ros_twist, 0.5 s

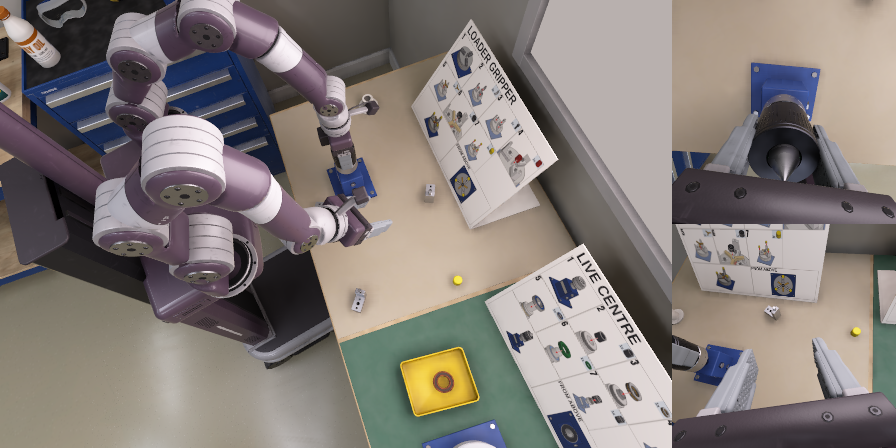R 372 -227 255, 68 9 -73, 14 -99 0, 62. L 406 -9 161, 0 0 -100, -29 -96 1, 57. Base. Camera 242 -560 1085, 6 39 -92, 87 -48 -15

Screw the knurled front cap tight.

right_twist: {linear: {x: 0.001, y: 0.000, z: 0.000}, angular: {x: 0.00, y: 0.00, z: 0.00}}
right_gripper: {position: 0.062}
left_twist: {linear: {x: 0.001, y: -0.001, z: -0.001}, angular: {x: 0.00, y: -0.01, z: 0.75}}
left_gripper: {position: 0.068}
cmd_vel: {linear: {x: 0.000, y: 0.000}, angular: {z: 0.000}}
